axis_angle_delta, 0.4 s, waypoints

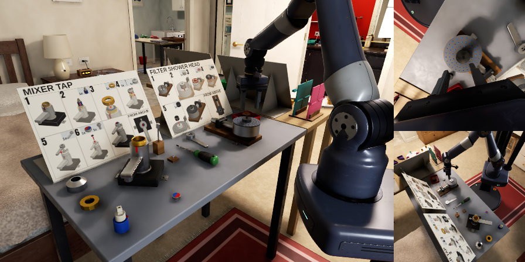R 284 -415 937, 1 0 -100, 94 35 1, 50. Base. Camera 384 623 1271, 10 -91 -40, -99 -11 1

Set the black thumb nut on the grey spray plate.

position: -3.2 -8.4 -2.5; rotation: 0.02 -0.01 -1.00 36.5
base: 0.0 0.0 0.0
